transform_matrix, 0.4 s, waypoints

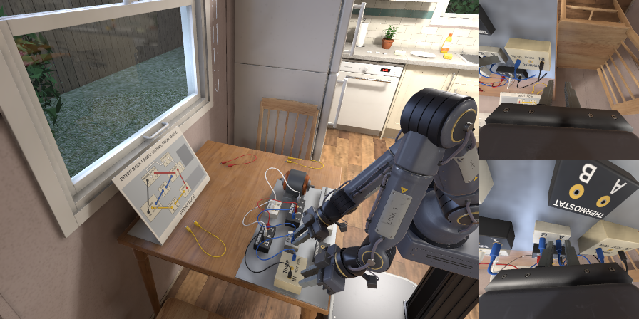R 448 206 50, 56 24 -79, -41 91 -1, 22. L 394 413 143, 60 -1 -80, 0 100 -1, 22. Base. Camera 415 902 837, 28 -78 -56, -94 -35 2
right matrix: -0.724 -0.406 0.558 0.448 -0.328 0.914 0.240 0.206 -0.607 -0.009 -0.795 0.050; gripper: 0.022
left matrix: -0.799 0.005 0.602 0.394 0.000 1.000 -0.008 0.413 -0.602 -0.007 -0.799 0.143; gripper: 0.022
base: 0.000 0.000 0.000

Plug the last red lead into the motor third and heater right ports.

right matrix: -0.717 -0.420 0.557 0.425 -0.339 0.908 0.247 0.194 -0.609 -0.012 -0.793 0.078
left matrix: -0.798 0.004 0.602 0.394 0.002 1.000 -0.003 0.413 -0.602 -0.001 -0.798 0.176
